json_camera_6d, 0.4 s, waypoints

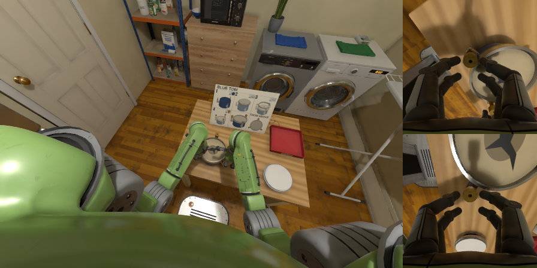R 162 154 786, 0 51 86, 24 -84 49, 35, tips 19 -25 147, 18 25 146, -18 25 147, -18 -25 147. L -14 116 809, 0 51 86, 66 -64 38, 34, tips 18 25 146, 18 -25 147, -18 -24 147, -18 25 147. Base. Camera 1626, 0 -51 -86
{"right": {"position": [0.162, 0.154, 0.786], "rotation": [-0.972, -0.205, 0.116, 0.235, -0.838, 0.493], "gripper": 0.035, "thumb": [0.019, -0.025, 0.147], "index": [0.018, 0.025, 0.146], "middle": [-0.018, 0.025, 0.147], "ring": [-0.018, -0.025, 0.147]}, "left": {"position": [-0.014, 0.116, 0.809], "rotation": [-0.747, -0.574, 0.336, 0.665, -0.643, 0.379], "gripper": 0.034, "thumb": [0.018, 0.025, 0.146], "index": [0.018, -0.025, 0.147], "middle": [-0.018, -0.024, 0.147], "ring": [-0.018, 0.025, 0.147]}, "base": [0.000, 0.000, 0.000]}

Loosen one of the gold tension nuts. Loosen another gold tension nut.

{"right": {"position": [0.162, 0.155, 0.786], "rotation": [-0.956, -0.255, 0.146, 0.294, -0.823, 0.486], "gripper": 0.031, "thumb": [0.019, -0.021, 0.147], "index": [0.018, 0.023, 0.147], "middle": [-0.018, 0.022, 0.147], "ring": [-0.018, -0.022, 0.147]}, "left": {"position": [-0.015, 0.116, 0.809], "rotation": [-0.704, -0.613, 0.358, 0.710, -0.606, 0.359], "gripper": 0.031, "thumb": [0.018, 0.023, 0.146], "index": [0.018, -0.022, 0.147], "middle": [-0.018, -0.021, 0.147], "ring": [-0.018, 0.022, 0.147]}, "base": [0.000, 0.000, 0.000]}
